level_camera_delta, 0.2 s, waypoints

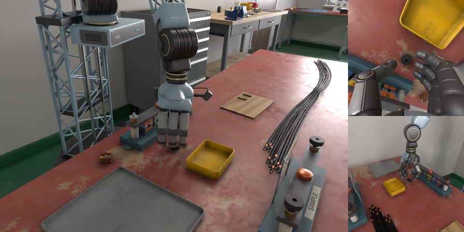R 13 430 687, -1 100 -3, -11 -3 -99, 45, tips 0 -35 175, 30 33 178, 0 33 178, -30 32 178. Camera 477, 1 47 88, 100 -3 0

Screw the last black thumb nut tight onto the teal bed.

R502511499500500500498t500500500i500498500m500498500r500498500
